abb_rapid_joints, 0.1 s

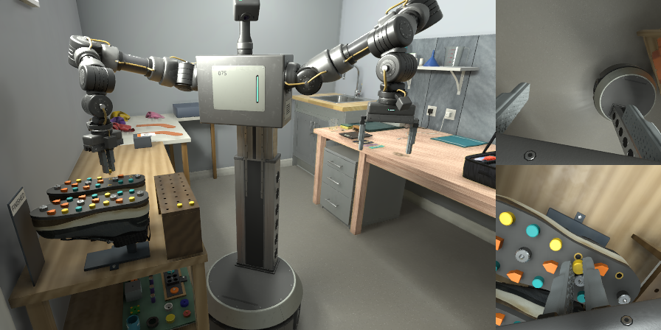R joints 112 41 -122 106 -69 11 -106, 511 -321 223, 0 0 -100, -98 18 0, 12. L joints -12 122 5 120 -66 23 130, 366 516 328, 0 0 -100, 0 -100 0, 110. Torso joints 802. Base. Camera 1237 421 569, -89 -31 -34, -33 95 -1
T_ROB_R: MoveAbsJ [111.6,40.9,-121.7,106.5,-68.7,10.6,-106.3], vmax, fine, tool0;
T_ROB_R: g_MoveTo 12.2;
T_ROB_L: MoveAbsJ [-11.7,122.3,5.2,119.9,-66.3,23.0,129.7], vmax, fine, tool0;
T_ROB_L: g_MoveTo 110.0;
Set_torso [802.2];
Set_base [0.0,0.0,0.0];

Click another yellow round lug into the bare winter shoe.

T_ROB_R: MoveAbsJ [110.9,40.9,-121.8,106.4,-68.4,10.1,-106.3], vmax, fine, tool0;
T_ROB_R: g_MoveTo 0.0;
T_ROB_L: MoveAbsJ [-11.7,122.3,5.2,119.8,-66.3,23.0,129.6], vmax, fine, tool0;
Set_base [-0.1,0.0,0.0];
